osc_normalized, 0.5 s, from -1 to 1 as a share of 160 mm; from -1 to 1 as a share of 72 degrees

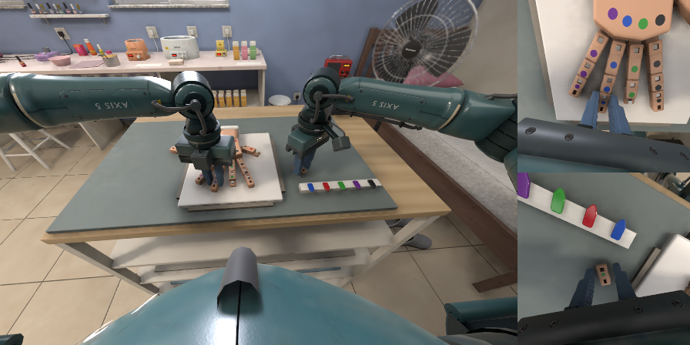R 454 -152 37, 0 1 -100, -60 80 0, 30. L 416 78 47, 0 0 -100, -19 -98 0, 16. Base. Head -4 45. Camera 107 -6 377, 70 -5 -71, -8 -100 0

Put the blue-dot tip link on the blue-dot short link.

[-0.002, -0.001, -0.008, 0.000, 0.000, 0.000, 0.45, -0.001, 0.005, 0.077, -0.002, -0.014, 0.000, 0.99, 0.000, 0.000, 0.000, 0.000, 0.000]
